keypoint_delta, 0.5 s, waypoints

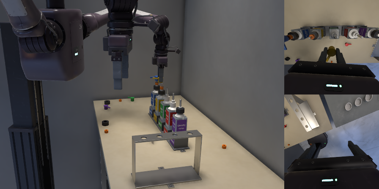R -55 184 740, 0 100 0, -8 0 -100, 110. L 97 352 1424, -1 100 0, 11 0 -99, 27. Base. Camera 634, 0 29 96, 100 -1 0

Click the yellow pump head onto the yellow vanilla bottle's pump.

R500500501500500500500500500 L514511589507501529496501469 B500500500
